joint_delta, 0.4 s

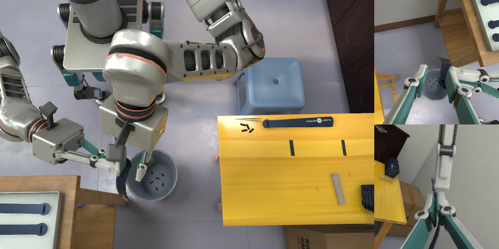R joints 45 -4 -32 92 -129 44 -100, 671 173 886, 43 90 0, 64 -30 71, 2. L joints 77 31 -34 108 109 -137 -105, 678 215 921, 42 -20 -89, -43 -90 0, 34. Torso joints 160. Camera 756 334 1478, -29 0 -96, 2 100 0

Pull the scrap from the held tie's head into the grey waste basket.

R501501500499499502501499 L531506466474544483524500
